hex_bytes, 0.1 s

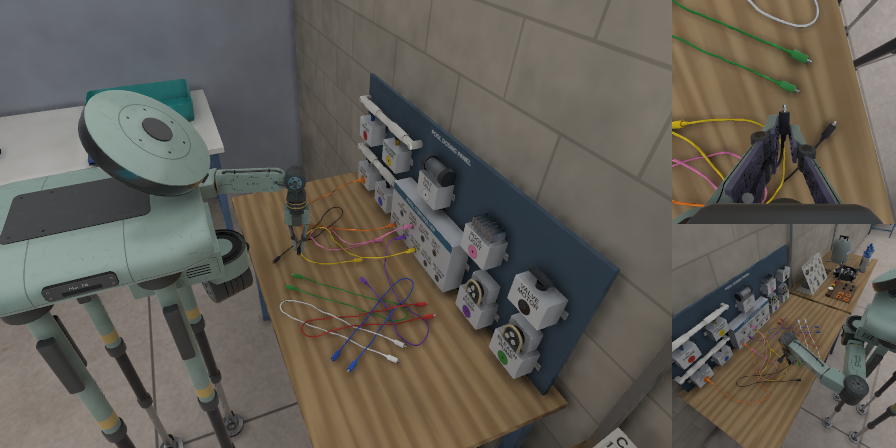R -128 981 1087, 0 98 -18, -100 0 -3, 12. Base. Camera 1072, 0 63 77, 100 0 0

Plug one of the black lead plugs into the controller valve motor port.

8777607D5859805638FFF800800800
